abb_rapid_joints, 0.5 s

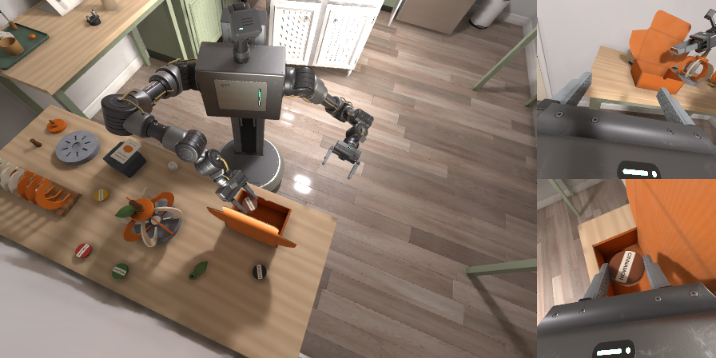R joints 114 16 -106 100 -34 -4 -59, 604 61 191, 41 63 -65, 85 -53 2, 54. L joints -23 40 54 135 -53 8 -105, 414 420 140, 87 -49 -7, -48 -87 8, 110. Torso joints 588. Base. Camera 900 102 1017, -43 3 -90, -3 100 5
T_ROB_R: MoveAbsJ [113.8,16.5,-105.7,99.5,-34.3,-3.9,-59.4], vmax, fine, tool0;
T_ROB_R: g_MoveTo 54.4;
T_ROB_L: MoveAbsJ [-22.8,40.4,54.5,134.7,-52.8,8.3,-104.9], vmax, fine, tool0;
T_ROB_L: g_MoveTo 110.0;
Set_torso [588.3];
Set_base [0.0,0.0,0.0];

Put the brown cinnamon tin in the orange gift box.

T_ROB_R: MoveAbsJ [102.4,3.8,-107.6,77.4,-25.6,6.7,-75.0], vmax, fine, tool0;
T_ROB_R: g_MoveTo 48.5;
T_ROB_L: MoveAbsJ [-22.8,40.4,54.5,134.8,-52.8,8.3,-104.8], vmax, fine, tool0;
Set_base [0.2,0.0,0.0];
